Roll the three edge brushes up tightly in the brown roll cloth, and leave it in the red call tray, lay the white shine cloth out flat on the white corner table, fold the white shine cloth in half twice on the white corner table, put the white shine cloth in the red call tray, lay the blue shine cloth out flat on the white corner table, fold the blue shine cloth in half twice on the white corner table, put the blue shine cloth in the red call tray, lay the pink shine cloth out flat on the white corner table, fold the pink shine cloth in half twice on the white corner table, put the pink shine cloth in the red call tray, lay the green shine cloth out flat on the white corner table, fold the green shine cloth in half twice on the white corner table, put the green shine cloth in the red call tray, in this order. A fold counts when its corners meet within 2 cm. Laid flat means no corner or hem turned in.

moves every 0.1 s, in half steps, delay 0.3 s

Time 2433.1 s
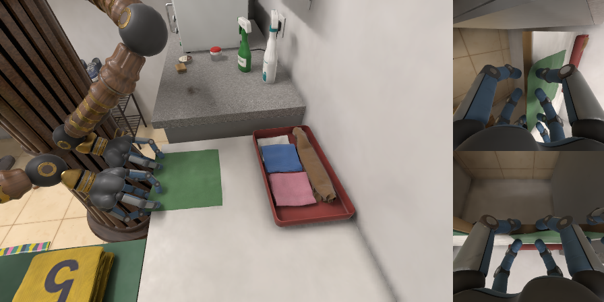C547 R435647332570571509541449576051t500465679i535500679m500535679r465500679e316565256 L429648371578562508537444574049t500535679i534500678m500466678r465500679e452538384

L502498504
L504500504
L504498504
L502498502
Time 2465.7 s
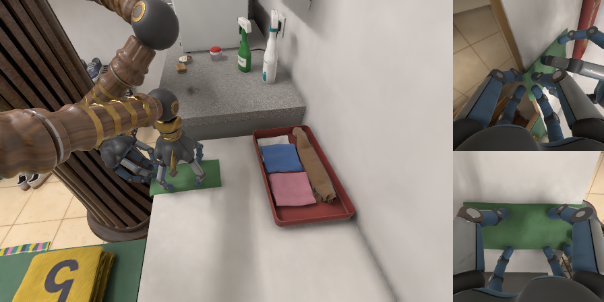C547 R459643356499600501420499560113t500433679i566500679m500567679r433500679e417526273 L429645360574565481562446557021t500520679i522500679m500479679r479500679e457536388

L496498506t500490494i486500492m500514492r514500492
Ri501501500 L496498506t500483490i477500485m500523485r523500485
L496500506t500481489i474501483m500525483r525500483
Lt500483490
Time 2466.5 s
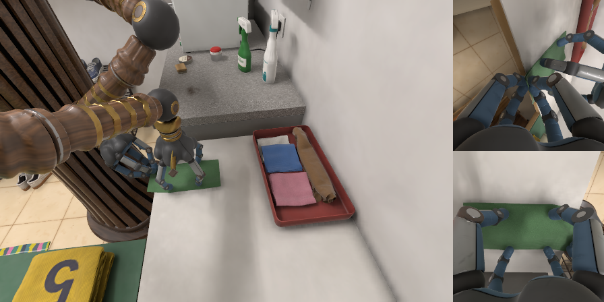C547 R459643356499600501420499560114t500433679i567501679m500567679r434500679e417526273 L428644361574564481561446557002t500511677i513497676m502489675r489502676e457537389

Rm499499500
hold
hold
Ri501498501r499500500
hold
Rm499499501
hold
Ri501498500
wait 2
Rm500499499e494516494
Re487540493
Re479556488
Re475564488
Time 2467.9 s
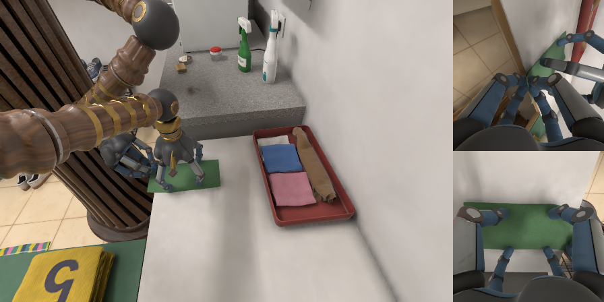C547 R459643356499600501420499560114t500433679i567500679m500567680r433500679e416527272 L428644361574564481561446557002t500511677i513497676m502489675r489502676e457537389

Re475562490
Re475564494
Re476562496
Rm500501500e474564498
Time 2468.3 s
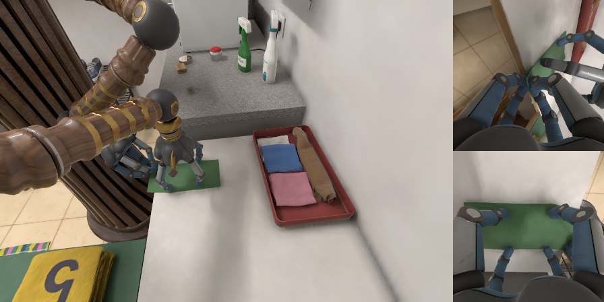C547 R459643356499600501420499560113t500433679i567500679m500566679r433500679e411539269 L428644361574564481561446557002t500511677i513497676m502489675r489502676e457537389

Re480548500
hold
hold
Rr499499500
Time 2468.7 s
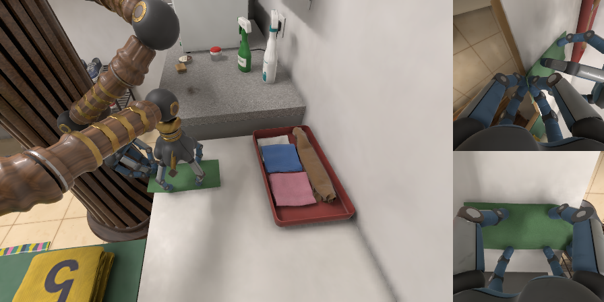C547 R459643356499600501420498560113t500433679i567499679m500566679r433500679e406551269 L428644361574564481561446557002t500511677i513497676m502489675r489502676e457537389

Ri500499501
R500498500
R500492500
R500484502i499500500
R498480502r500501500
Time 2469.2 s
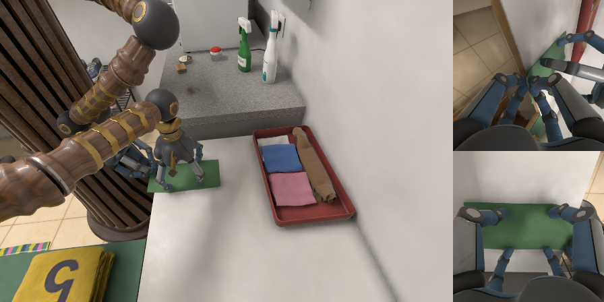C547 R458643356499600501420499560114t500433679i567499679m500567679r433500679e406552269 L428644361574564481561446557002t500511677i513497676m502489675r489502676e457537389

R498480502i499501499
R498482502t500502500i498501499m500498500r502500500
R498484498t500508500i492501500m500492500r508500500
R497486490502502500500t500512500i488500500m500488500r512500500
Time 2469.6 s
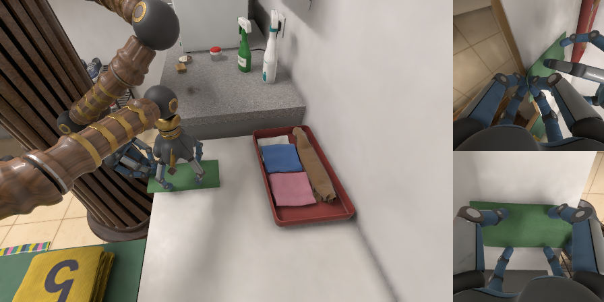C547 R459639356499600501420499560114t500433679i567499679m500567679r433500679e406550268 L428644361574564481561446557002t500511677i513497676m502489675r489502676e457537389

R494486478506504498500t500512500i488500500m500488500r512500500
R491488469510506497500t500511500i489500500m500488500r512500500
R491488461512508497500t500505499i493500499m500493499r507500499
R489488457512510497500t500501500i499500500m500499500r501500500
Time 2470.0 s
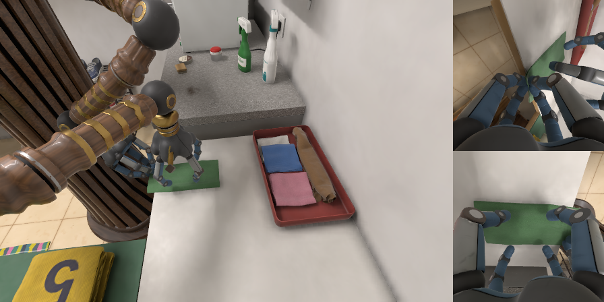C547 R458636354500600502421498561096t500443679i558500679m500558679r441500679e402549265 L428644361574564481562446557002t500511677i513497676m502489675r489502676e457537389

R486490455514510495500t500501500i498500500m500498500r502500500
R486492451516512495500t500509498i488500497m500488497r512500497
R486492453518512497500t500501500i499500500m500499500r501500500
R485492457518512497500t500503499i496500499m500496499r504500499
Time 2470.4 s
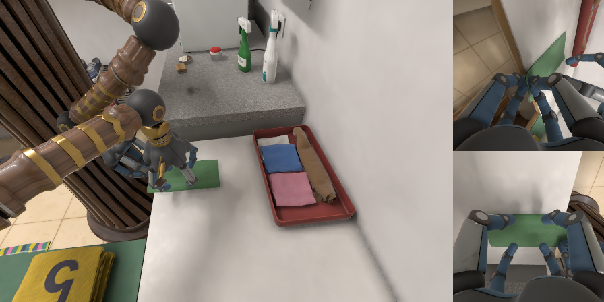C547 R456634345503599511425495566082t500449678i550500679m500551678r449500679e387550257 L428644361574564481562446557002t500511677i513497676m502489675r489502676e457537389

R483494463516512495500t500496502i505500502m500505502r496500502 L498500502498500500500
R482496471516512495500t500500501i500500501m500500501r500500501
R478500480516512497500t500505501i494500501m500495501r505500501 L498498504496500500500
R479502484516512497500t500512500i489500500m500489500r512500500 L500498504496500502500
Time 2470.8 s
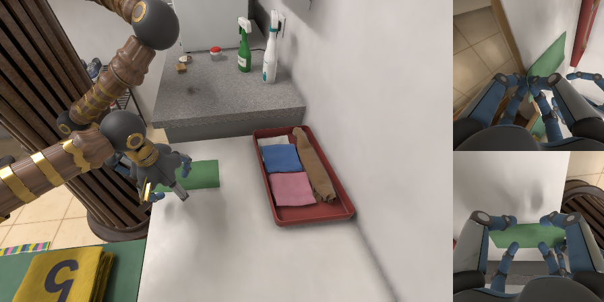C547 R454632335508597524431488571073t500453678i546500678m500546678r454500678e367553251 L428644361574564481562446557002t500511677i513497676m502489675r489502676e458537389

R477502486516512495500t500512500i488500500m500488500r512500500 L500498504496500502500
R473504486516512495500t500502499i497500499m500497499r503500499 L500498502494500502500
R471506486518514495500t500508497i487500496m500488496r512500496e420524506 L500498504492500503500e506492506
R471506488520514494500t500504500i497500500m500497500r504500500 L500498504492500505500
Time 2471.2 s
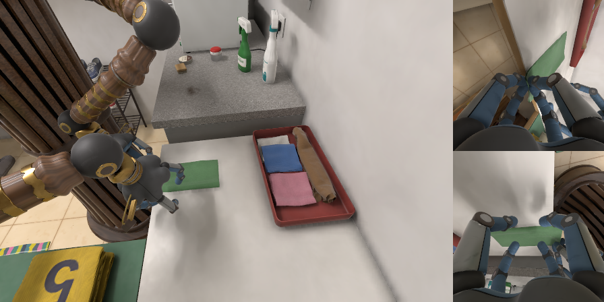C547 R449632330514593534437481575060t500460679i540500679m500540679r460500679e350559250 L428644361573565480562448559002t500511677i513497676m502489675r489502676e458537390

R469506488520514494500t500505499i493500498m500493498r507500498 L500498502492500505500
R469508490518514495500t500510496i486500494m500485494r515500494 L500498504492500503500
R469510492518514495500t500499501i501500501m500501501r499500501 L500498504492500503500
R469510490520514494500t500503499i495500499m500496499r505500499 L500498504494500504500
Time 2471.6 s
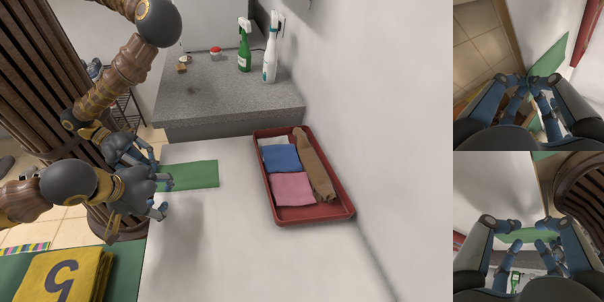C547 R444634327522587545444473578044t500468678i531500677m500532677r469500677e332565253 L428644361572566476563453561002t500511677i513497676m502489675r489502676e460536391

R469510494520514496500t500494504i509500505m500509505r491500505 L500498504494500502500
R470508496520514496500t500498502i503500503m500504503r497500503 L500500502494502502500
R468510501520514494500t500501502i501500503m500501503r499500503
R468512503522514494500t500502500i498500500m500499500r502500500e433516535
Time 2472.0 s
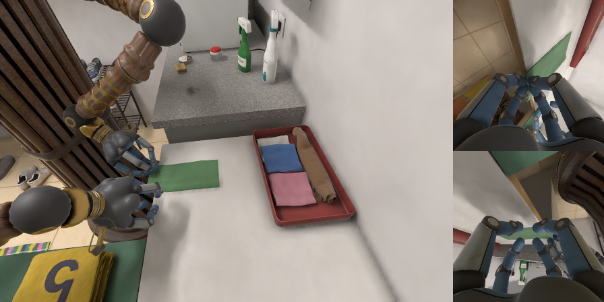C547 R437636325531578554452464580036t500471677i526500676m500527676r474500676e314571259 L429644362570566473564458564002t500511677i513497676m502489675r489502676e462536393

R463514511524516494500t500509496i488500495m500488495r512500495e436498527 L498498502498500500500
R461520515529522492500t500502499i498500499m500498499r503500499e423504538
R458522521533524491500t500506498i492500497m500492497r508500497e421504542
R454526528539526487500t500507497i489500495m500489495r511500495e425494538
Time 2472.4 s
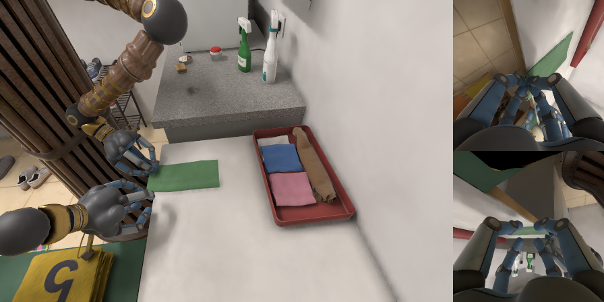C547 R431637325538570561458455578038t500471679i527500679m500529679r472500679e302572264 L429644362569566471565460564002t500511677i513497677m502489675r489502676e463536394

R455532534545532484500t500498501i503500501m500503501r497500501e417506547
R457538534553536486500t500495503i508500504m500507504r492500504e407546568
R504498500504502498500r489500505e496512506
R502496498504500500500e500510504
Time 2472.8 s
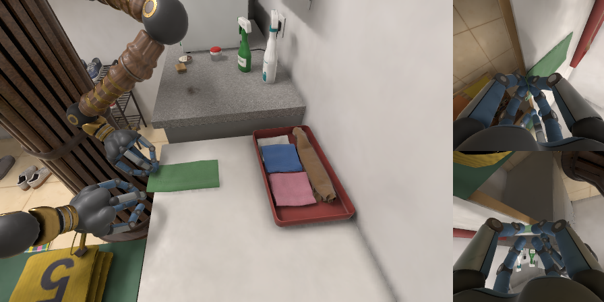C547 R425637328541568561459454579019t500479675i517500674m500518674r484500674e301557258 L429644362569566471565460564002t500511677i513497677m502489675r489502676e462536394

R502500504
Ri501500500
hold
hold
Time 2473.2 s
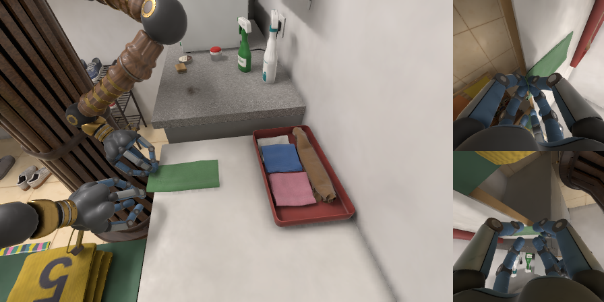C547 R426638327539570559460456580034t500473679i526500679m500527679r473500679e303554256 L429644361569566471566460564002t500511677i513497677m502489675r489502676e462536393

hold
hold
hold
R498496506
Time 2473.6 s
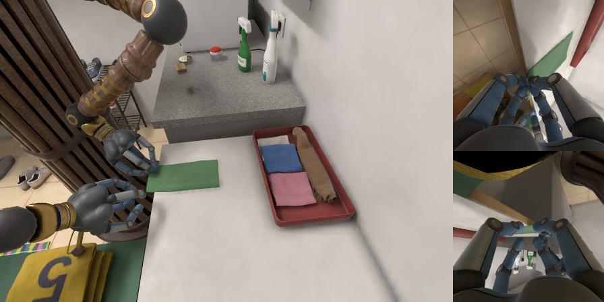C547 R426637327541569560459454579035t500472679i527500679m500527679r473500679e302556257 L428644362569566471565460564002t500511677i513497677m502489675r489502676e463536394

R498490506
R498484504
R498480504
R500476504
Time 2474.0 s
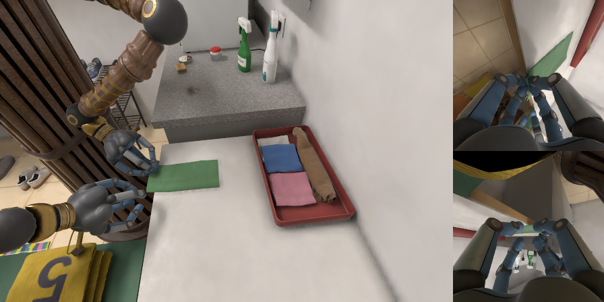C547 R426636327541568561459454579035t500472679i527500679m500527679r473500679e302556257 L429644362569566471565460564002t500511677i513497677m502489675r489502676e463536394

R500472504
R498474504
R498478504
R498488506500502502500
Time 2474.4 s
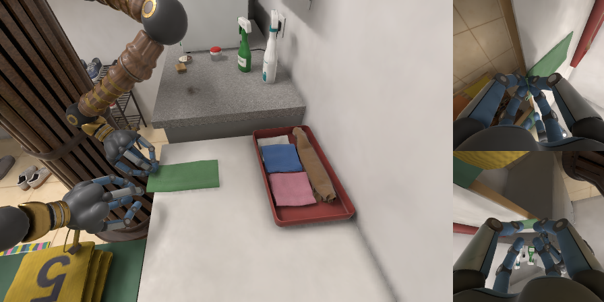C547 R425631328542566562460453578035t500472679i527500679m500527679r473500679e299555258 L428644362569566471565460564002t500511677i513497677m502489675r489502676e463536394

R499496508500506504500
R497500510502512506500
R495502510503516508500e498492500
R495502510503518508500e494492500
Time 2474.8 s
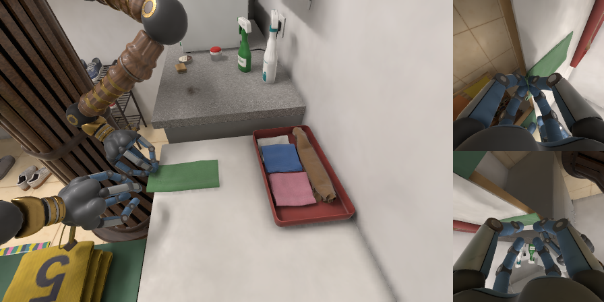C547 R425629328543567561462452579035t500472679i527500679m500527679r473500679e299553257 L429644362569566471565460564002t500511677i513497677m502489675r489502676e463536394

R495504512505520508500e496492500
R495506512505520508500e503478492
R495504512503518508500e511468485
R495504510502516506500e504484494
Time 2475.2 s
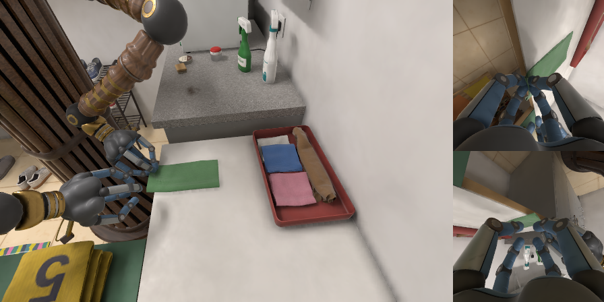C547 R425630330547568557476447582035t500473679i527500679m500527679r473500679e298551257 L428644362569566471565460564002t500511677i513497677m502489675r489502676e462536394

R495506510502512502500e492504505
R495508510502506498500e494506504
R495510510502502496500e502496498
R495514510502502496500e504494496
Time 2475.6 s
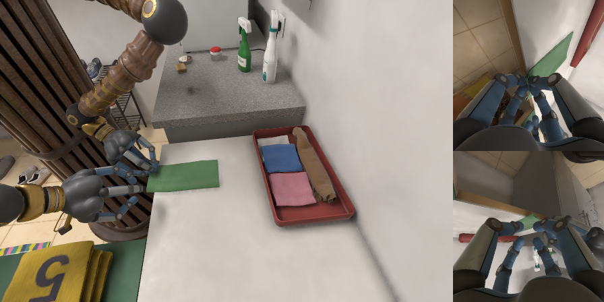C547 R424631332551568553488445583035t500473679i527500679m500527679r473500679e298548256 L429644362569566471565460564002t500511677i513497677m502489675r489502676e463536394

R495516510504502496500e504494496 L500500502
R495518508506502494500
R493518509506502494500
R493518511506500496500
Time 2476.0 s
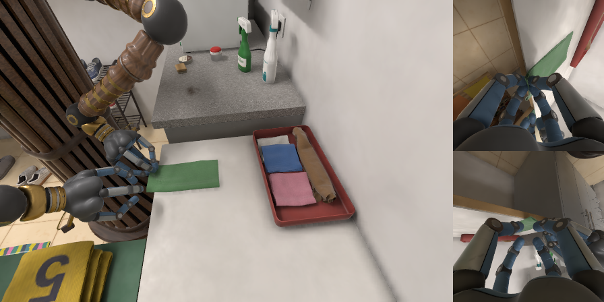C547 R423634334554565553488443581035t500473679i527500679m500527679r473500679e299547256 L429644362569566471565460564002t500511677i513497677m502489675r489502676e463536394

R495516510506500496500
R497516510506500494500
R497514510506500494500
R495512510506500496500
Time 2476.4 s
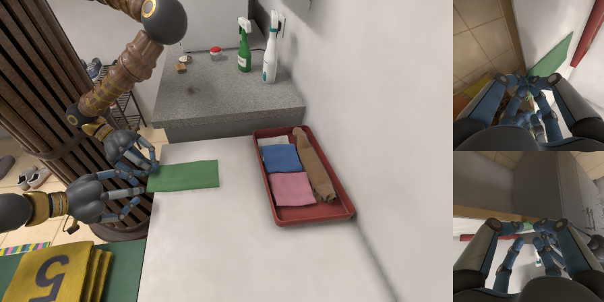C547 R422639335557561556486440579035t500473679i527500679m500527679r473500679e297550257 L429644362569566471565460564002t500511677i513497677m502489675r489502676e463536394

R495508512508498495500e481532520
R495508512507496493500e474542528
R497508514507496491500e469550537
R497506514507496491500e475546534
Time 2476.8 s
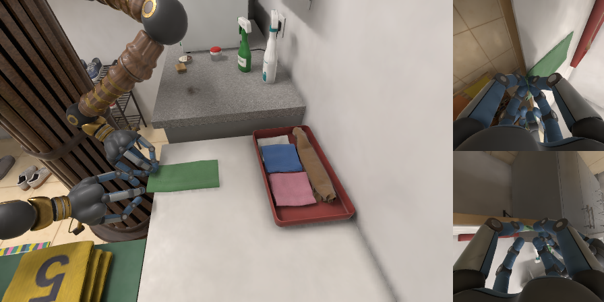C547 R421641337559555559483437575035t500473679i527500679m500527679r473500679e294556261 L429644362569566471565460564002t500511677i513497677m502489675r489502676e463536394

R497506512505494492500e484536525
R497506510506494494500e491528519
R499506508504496496500e497522512
R501508508502496496500e501518508
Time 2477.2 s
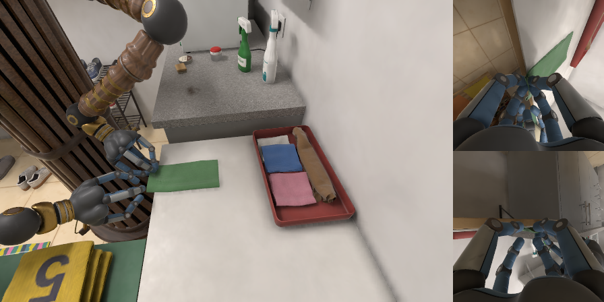C547 R421643340560548564476434571035t500473679i527500679m500527679r473500679e289565267 L428644362569566471565460564002t500511677i513497677m502489675r489502676e463536394

R501508508502496498500e504516506
R501508508e508510501
R500506506e510502495
R500502504500500498500e508500495
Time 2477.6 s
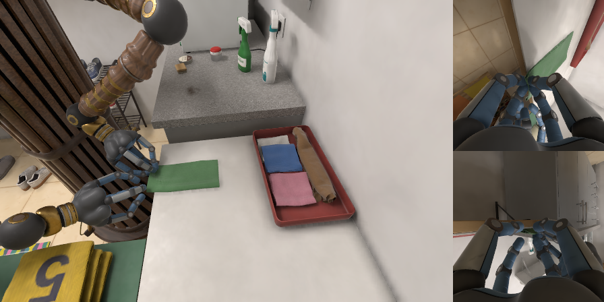C547 R421645341559544567472433569035t500473679i527500679m500527679r473500679e289568269 L429644362569566471565460564002t500511677i513497677m502489675r489502676e463536394

Re502502500
R498500502500500500500
hold
hold
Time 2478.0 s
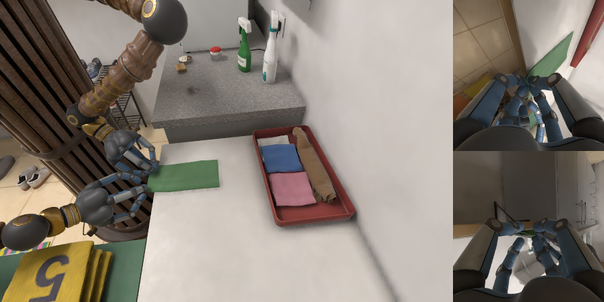C547 R421646342559544568471433568035t500473679i527500679m500527679r473500679e290568269 L429644362569566471565460564002t500511677i513497677m502489675r489502676e463536394

hold
R500498502
R502498504
hold
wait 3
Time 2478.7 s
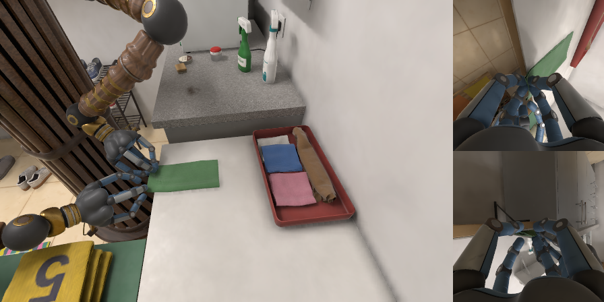C547 R422646342559544568471433568035t500473679i527500679m500527679r473500679e290569268 L429644362569566471565460564002t500511677i513497677m502489675r489502676e463536394

R500498502500494502500i501500500m500501500e521490482
R502498504498488506500e545476464
R506498504499484508500e562466453
R508496503499484510500
R508494503499486508500
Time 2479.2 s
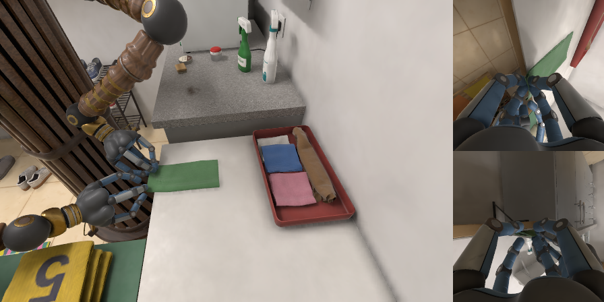C547 R422646342555545570470432567035t500472679i528500679m500527679r473500679e295566264 L428644362569566471565460564002t500511677i513497677m502489675r489502676e463536394

R506496506498488504500
R505498508500494502500
R507498507
R507498509
